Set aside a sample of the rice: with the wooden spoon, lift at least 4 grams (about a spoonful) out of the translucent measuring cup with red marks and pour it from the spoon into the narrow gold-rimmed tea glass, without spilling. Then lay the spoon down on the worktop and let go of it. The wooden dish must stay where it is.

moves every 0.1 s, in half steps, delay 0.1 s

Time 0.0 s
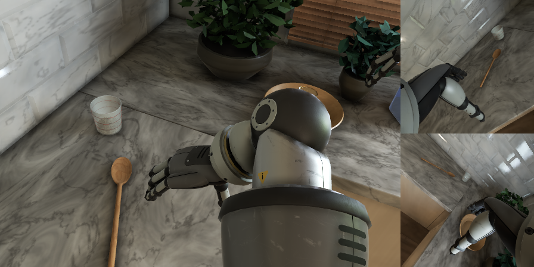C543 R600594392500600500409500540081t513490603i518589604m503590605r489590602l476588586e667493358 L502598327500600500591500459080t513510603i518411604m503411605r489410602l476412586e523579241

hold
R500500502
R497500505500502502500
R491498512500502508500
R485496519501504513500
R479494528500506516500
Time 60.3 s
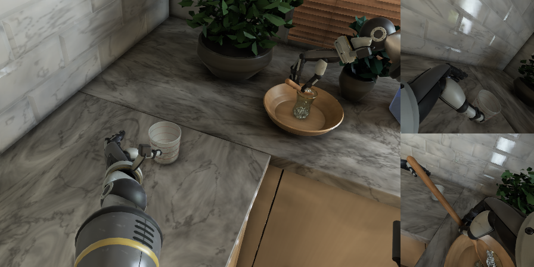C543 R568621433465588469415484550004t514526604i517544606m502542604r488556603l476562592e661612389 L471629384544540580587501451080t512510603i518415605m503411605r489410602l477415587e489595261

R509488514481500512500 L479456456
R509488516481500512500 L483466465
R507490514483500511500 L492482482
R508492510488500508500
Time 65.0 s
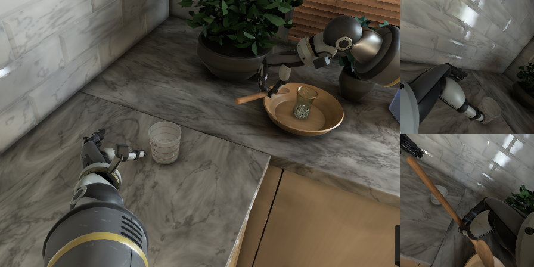C543 R542620420481598489414489551004t514526604i517544606m502542604r488556603l476562592e645609400 L467620374544540580587501451080t512510603i518413605m503411605r489410602l477413586e493581258

R415544466523502472500
R419550467520500474500
R425558468519500478500e399516518
R440572476516502483500e424514509
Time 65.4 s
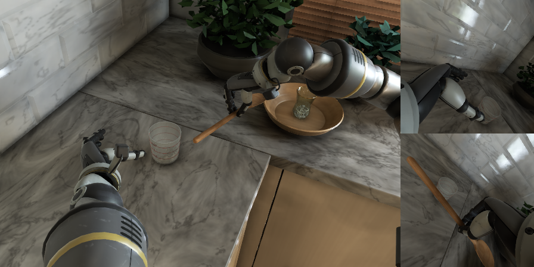C543 R524631413501600504414499550004t514526604i517544606m502542604r488556603l476562592e621614408 L467620374544540580587501451080t512510603i518413605m503411605r489410602l477413586e493581258

R459580482511502486500
R479584491506500491500 L502498500
R493580496
R498570498
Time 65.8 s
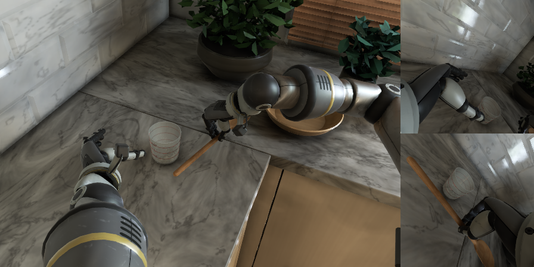C543 R517649411510599512414503551004t514526604i517544606m502542604r488556603l476562592e609618409 L467620374544540580587501451080t512510603i518413605m503411605r489410602l477413586e493581257

R500556500
R500542500
R500528500 L500500500
R500514500
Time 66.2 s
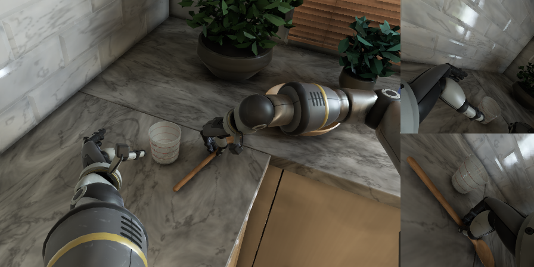C543 R517660410510599512414502551000t514531603i517541605m503540603r488556603l476562592e610621409 L467620374544540580587501451080t512510603i518413605m503411605r489410602l477413586e492581257

Rr500501500l500500499
Rr501502500
hold
hold
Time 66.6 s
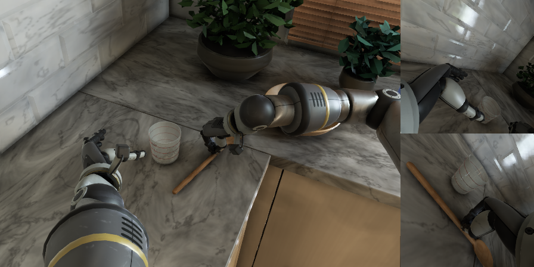C543 R516659410509599512414502551000t512534602i517540605m503537602r489558603l476562591e610621409 L467620374544540580587501451080t512510603i518413605m503411605r489410602l477413586e493582258

Rr500502499
hold
Rr500502499
hold
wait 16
